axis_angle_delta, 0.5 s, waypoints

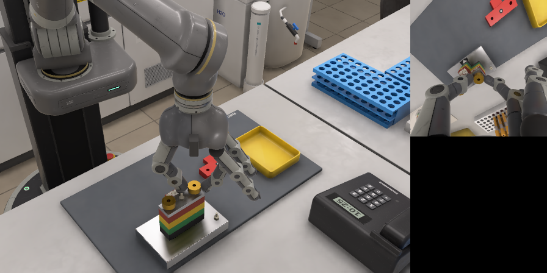R 698 27 131, 1 0 -100, 51 86 0, 22, tips 0 -24 176, 30 106 172, 0 22 178, -30 106 172. Base. Camera 1232 -297 769, -64 41 -65, 53 85 2

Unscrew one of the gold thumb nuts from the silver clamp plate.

position: 0.0 0.0 0.0; rotation: 0.00 0.00 -1.00 54.5; gripper: 3.0; thumb: 0.0 -0.5 0.0; index: 0.0 1.1 -0.8; middle: 0.0 0.3 0.0; ring: 0.0 1.1 -0.8
base: 0.0 0.0 0.0
